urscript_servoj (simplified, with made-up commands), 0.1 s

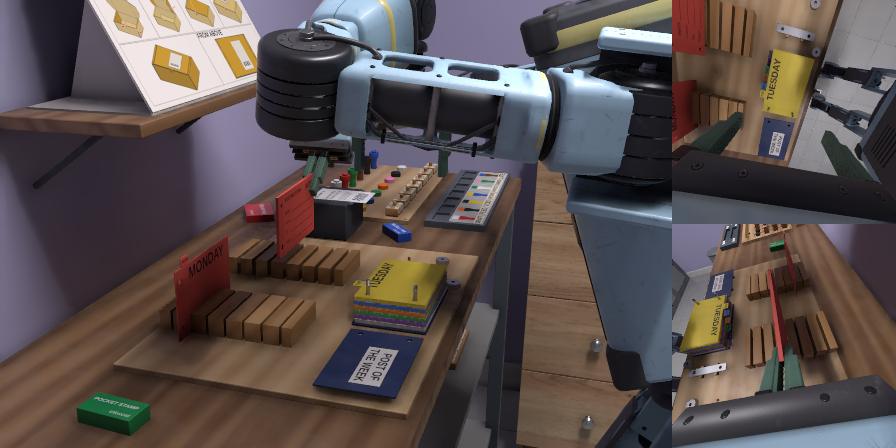R joints 86 47 -69 81 119 -68 -68, 552 -186 986, 0 76 -65, 100 1 0, 4. L joints 114 17 -78 117 101 -99 12, 336 21 1092, -1 0 -100, -100 -1 1, 110. Torso joints 468. Base. Camera 73 1080 1357, 31 -90 -31, -95 -32 0
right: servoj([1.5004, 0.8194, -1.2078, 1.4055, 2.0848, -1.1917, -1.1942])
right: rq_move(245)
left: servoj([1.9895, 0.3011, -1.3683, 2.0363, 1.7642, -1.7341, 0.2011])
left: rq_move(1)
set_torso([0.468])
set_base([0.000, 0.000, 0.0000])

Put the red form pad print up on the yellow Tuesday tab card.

right: servoj([1.5349, 0.8321, -1.2342, 1.4121, 2.1128, -1.1931, -1.1912])
right: rq_move(255)
left: servoj([1.9887, 0.3013, -1.3689, 2.0356, 1.7638, -1.7340, 0.2003])
